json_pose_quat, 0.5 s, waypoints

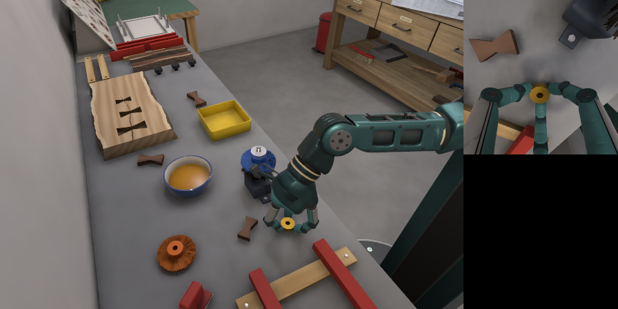R 409 -59 860, 0 0 -100, -98 -17 0, 29, tips 0 -24 153, 19 11 152, -18 10 152. Base. Camera 609 277 1430, -16 -71 -68, -96 26 -4
{"arm": {"position": [0.409, -0.059, 0.860], "rotation": [0.001, -0.766, 0.643, -0.002], "gripper": 0.029, "thumb": [0.000, -0.024, 0.153], "index": [0.019, 0.011, 0.152], "middle": [-0.018, 0.010, 0.152]}, "base": [0.000, 0.000, 0.000]}

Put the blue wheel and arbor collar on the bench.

{"arm": {"position": [0.409, -0.060, 0.860], "rotation": [0.005, -0.768, 0.641, -0.004], "gripper": 0.048, "thumb": [0.000, -0.033, 0.153], "index": [0.028, 0.016, 0.152], "middle": [-0.028, 0.016, 0.152]}, "base": [0.000, 0.000, 0.001]}
